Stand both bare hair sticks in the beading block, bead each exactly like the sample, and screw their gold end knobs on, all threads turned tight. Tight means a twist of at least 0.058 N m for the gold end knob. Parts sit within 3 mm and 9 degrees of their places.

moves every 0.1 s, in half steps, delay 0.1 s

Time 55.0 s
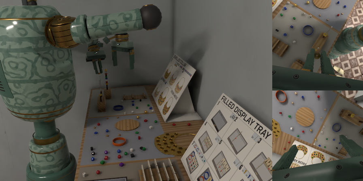C519 R479577573500600500429500570110e510515507 L442599625520587455409500458016e359545664

L509504475499500498500
L506506482
L501508492
L499508498
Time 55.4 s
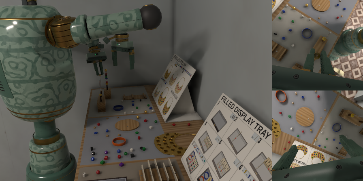C519 R479577573500600500429500570110e510515507 L444600620521586454409500458016e361546663

L500512500
L500524500
L499538498
L499554498
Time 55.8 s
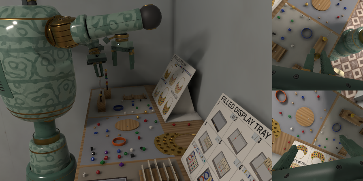C519 R479577573500600500429500570110e510515507 L444603620521586454409500458016e362548662

L497566500
L497568500
L500562500502500499500
L500546500
